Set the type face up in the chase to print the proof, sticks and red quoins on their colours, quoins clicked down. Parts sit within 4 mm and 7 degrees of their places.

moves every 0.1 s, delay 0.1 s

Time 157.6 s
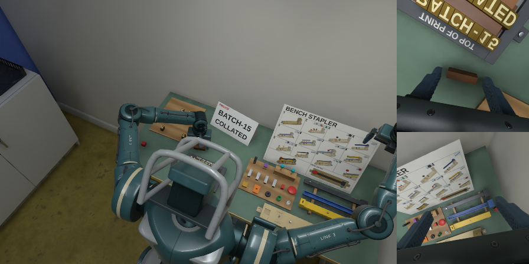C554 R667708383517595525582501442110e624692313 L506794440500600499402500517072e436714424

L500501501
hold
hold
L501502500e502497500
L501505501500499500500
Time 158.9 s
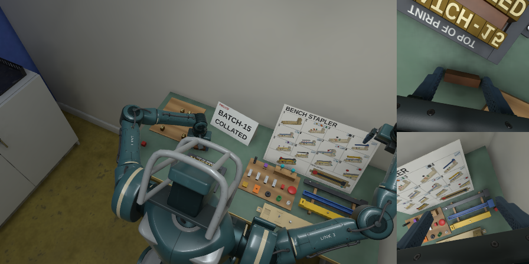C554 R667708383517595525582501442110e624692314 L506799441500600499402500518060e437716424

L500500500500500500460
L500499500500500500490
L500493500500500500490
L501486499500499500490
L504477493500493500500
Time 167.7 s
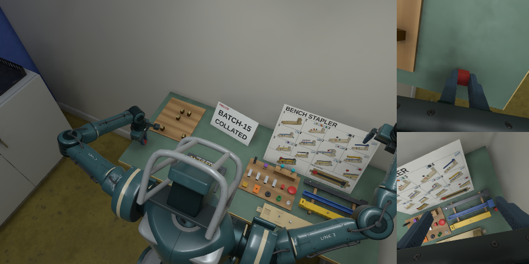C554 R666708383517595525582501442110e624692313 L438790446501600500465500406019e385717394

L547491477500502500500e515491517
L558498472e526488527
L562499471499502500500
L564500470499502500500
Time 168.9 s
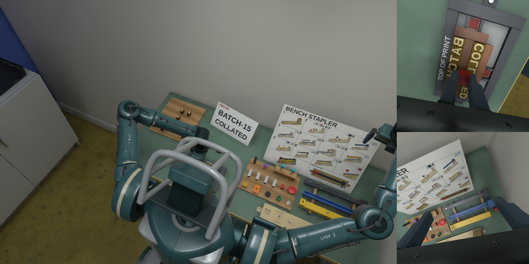C554 R667708383517595525582500442110e624692314 L510788411499600500458499409019e436709423

L545507478500501499500e549506499
L529506487500501499500
L516504493
hold
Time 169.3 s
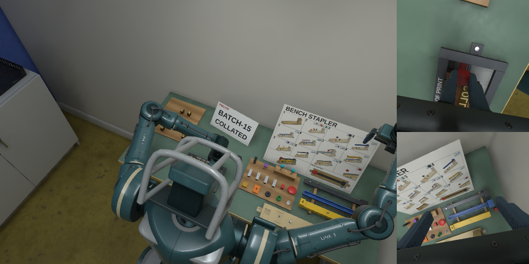C554 R667708383517595525582501442110e624692313 L527791403500600500457500410019e458711424

L501501500
hold
hold
L500502500
L500504500
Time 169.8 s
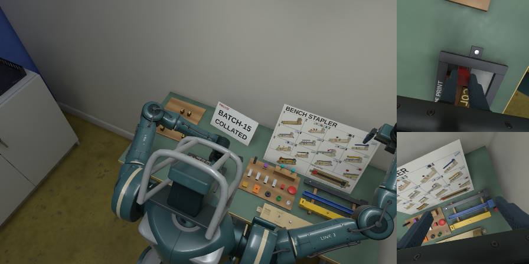C554 R667708383517595525582501442110e624692313 L527791403500600500457500410019e459711424

L500507500
L500508500
L500506500
L499503501
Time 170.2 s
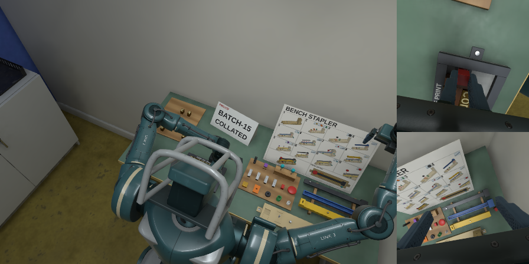C554 R667708383517595525582501442110e624692313 L527794403500600500457500410019e459713424

L499503501
L499505500
L500507500
L500508500
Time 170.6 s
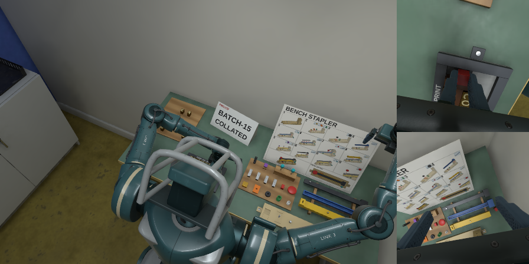C554 R667708383517595525582501442110e624692313 L527796403500600500457500410019e459714424

L500509500
L500509500
L500510500
L500513500
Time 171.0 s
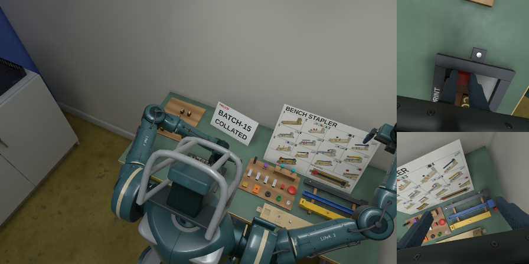C554 R666707383517595525582501442110e624692313 L527797403500600500457500410019e459715424

L500514501
L500515501
hold
hold
L500513501
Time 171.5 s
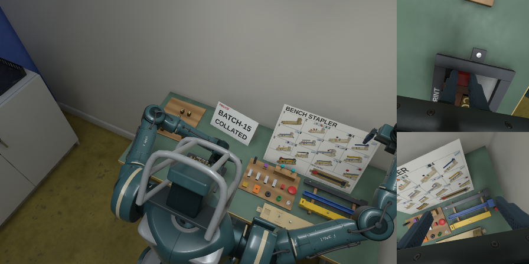C554 R666708383517595525582501442110e624692313 L527797403500600500457500410019e459715424

L500511501
L500506501
L500502501
L500499501
L500497501
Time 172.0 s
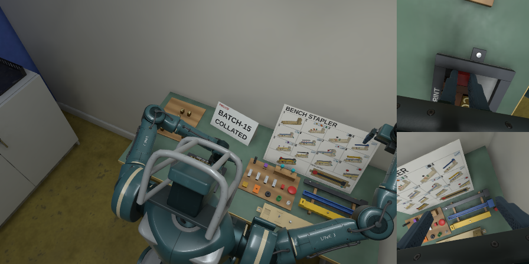C554 R667708383517595525582501442110e624692313 L527797403501600500457500410019e459715424

hold
hold
L500500500500500500500
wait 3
R500504500499507501460 L500500500500500500510
R500508500498516501460 L500499500500500500506
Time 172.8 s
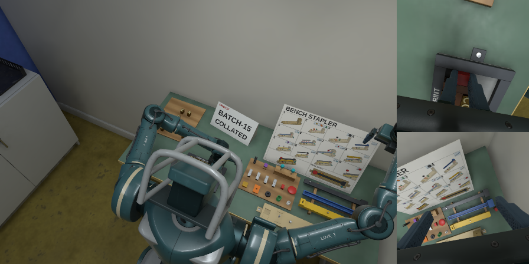C554 R667708383517595525582501442110e624692313 L527797403501600499457500410019e459715424

R500515498497530503460 L500492500
R501522494496542505460 L498483500
R504530485496552507460 L493470501
R507538476497558508460 L486460501
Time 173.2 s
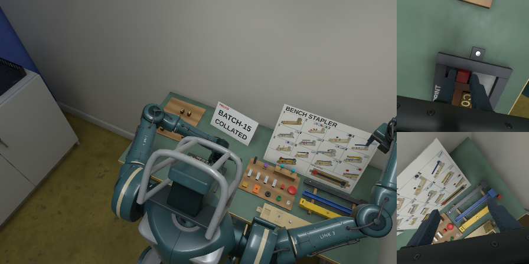C554 R667715382520597511545501411073e624694316 L527793403501600500457500410025e456712424

R509544467499561508463 L471454502
R510547462501560509500 L455454503e451473495
R510549460503561508500 L441459505e434478491
R510549460504561507500 L434468505500501501500e428486485
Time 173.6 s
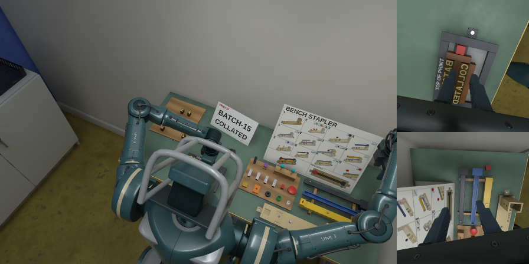C554 R671733368509599497462501408037e628703308 L513774405501600500457500410025e436702422

R510549460505561505500 L430481505
R510549460505560503500 L429492505
R510547462503556501500 L431498505
R510548463501550501500 L431501506
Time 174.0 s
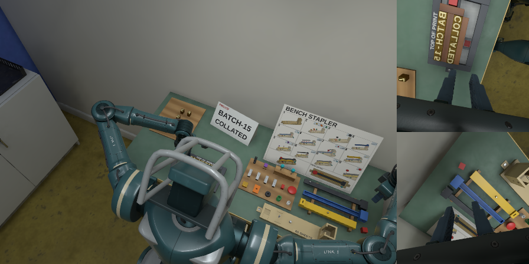C554 R675754351501600500405501469032e629713292 L484766407501600500456500410025e405704411

R508548469500537500500 L432502506
R506549475500524500500 L433502505
R504548485500511500500 L443502504
R502546493 L457502504
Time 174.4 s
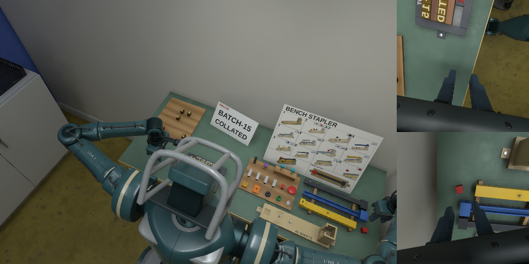C554 R678774339500600500401500517032e628718284 L456766409501600500456500410025e381716388

R501541498 L474501503
R500534500e502502504 L487500502500500500500
R500526500e501501504
R501518501e501501503 L499501500
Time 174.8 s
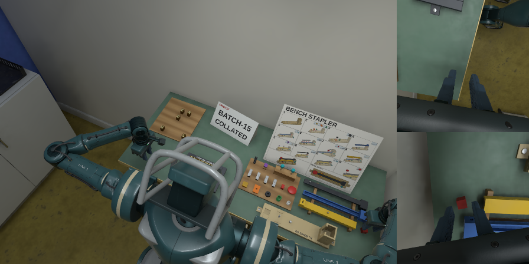C554 R679789338500600500402500517032e628719285 L447766410501600500456500410025e377719381

R501511501e500501502
R500504501e500500501
Re500499499
hold
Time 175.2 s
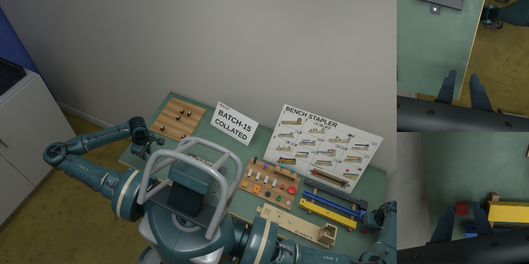C554 R679794338500600500401500517032e628720287 L447767410501600500456500410025e377719381

hold
hold
R502500502
R504500504
R503502503
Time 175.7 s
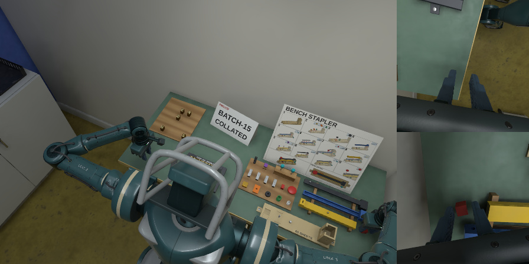C554 R679794339500600500401500517032e628720288 L447767410501600500456500410025e377719381

R502504501
R501505500
R500506500
R500506500
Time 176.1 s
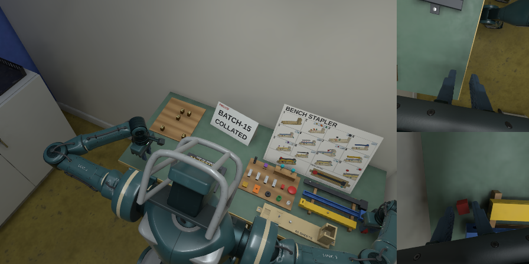C554 R680796339500600500401500517032e629720289 L447767410501600500456500410025e377719381

R500505500
R500503500
R500501500501500500468
hold
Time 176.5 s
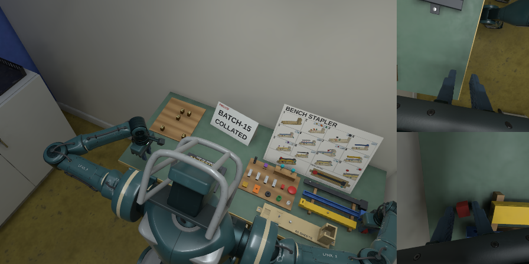C554 R680798339500600500401500517031e629720289 L447767410501600500456500410025e377719381

hold
hold
hold
R500494500
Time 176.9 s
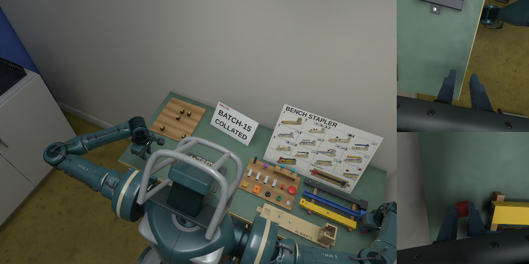C554 R680798339500600501401500517019e629720289 L447767410501600500456500410025e377719381

R500485500
R500472500
R500461500
R499454500
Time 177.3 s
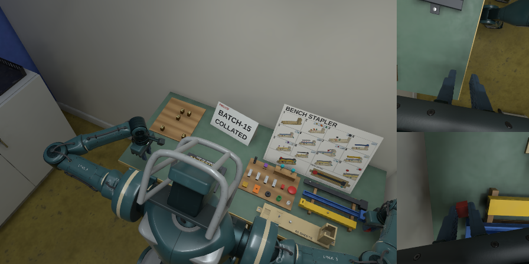C554 R680787339500600501401500517019e628719286 L447767410501600500456500410025e377719381

R499454500499500500500
R500461500
R499470500
R492483503
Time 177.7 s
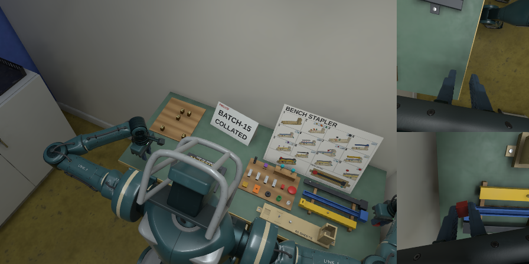C554 R680771339500600500401500517019e628717285 L447767410501600500456500410025e377719381

R481493506500501500500
R464499512500502500500
R450500517500502500500
R440500521500502501500
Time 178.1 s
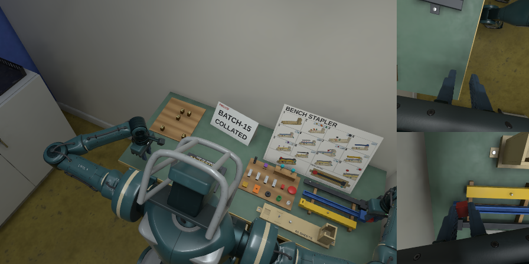C554 R666769344501600500402501519019e626718280 L447767410500600500456500410025e377719381

R435500523500503501500
R432501523500503501500
R432501523500503501500
R433501523500503501500
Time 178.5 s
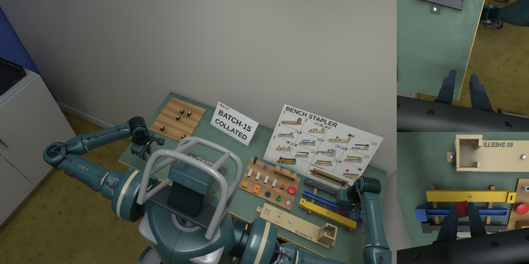C554 R639769353501600500403501523019e626718279 L447767410500600500456500410025e377719381

R432500524500504501500e505491520 Le500500501
R432500523500503501500
R432499524500503500500
R433501523500503500500
